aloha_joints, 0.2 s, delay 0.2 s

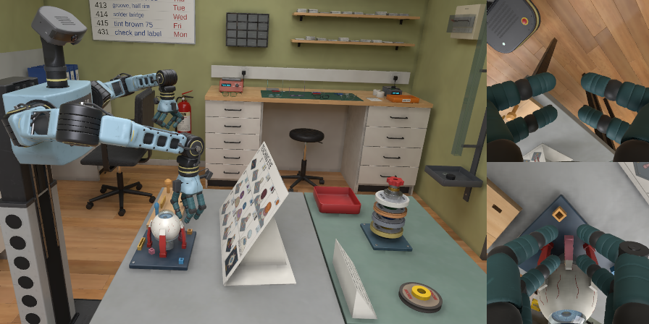R joints 107 40 -121 91 103 -72 87, 509 -212 90, -3 -3 -100, 75 -66 0, 18, tips 19 -17 131, 19 17 131, -19 17 131, -19 -17 131. L joints 138 93 -123 132 -82 103 90, 335 343 202, 0 0 -100, 64 77 0, 20, tips 19 18 109, 19 -18 109, -19 -18 109, -19 18 109. Torso joints 727. Base. Camera 684 -1223 638, -1 94 -34, 100 3 3
[2.410, 1.621, -2.147, 2.295, -1.428, 1.793, 1.579, 0.18, 0.019, 0.018, 0.109, 0.019, -0.018, 0.109, -0.019, -0.018, 0.109, -0.019, 0.018, 0.109, 1.870, 0.694, -2.115, 1.595, 1.801, -1.262, 1.518, 0.16, 0.019, -0.017, 0.131, 0.019, 0.017, 0.131, -0.019, 0.017, 0.131, -0.019, -0.017, 0.131, 0.727, 0.000, 0.000, 0.000]

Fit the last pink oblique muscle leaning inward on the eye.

[2.411, 1.620, -2.146, 2.294, -1.426, 1.794, 1.579, 0.18, 0.019, 0.018, 0.109, 0.019, -0.017, 0.109, -0.019, -0.018, 0.109, -0.019, 0.017, 0.109, 1.927, 0.658, -2.051, 1.716, 1.805, -1.319, 0.953, 0.16, 0.019, -0.017, 0.131, 0.019, 0.016, 0.131, -0.019, 0.017, 0.131, -0.019, -0.016, 0.131, 0.726, 0.000, 0.000, 0.000]
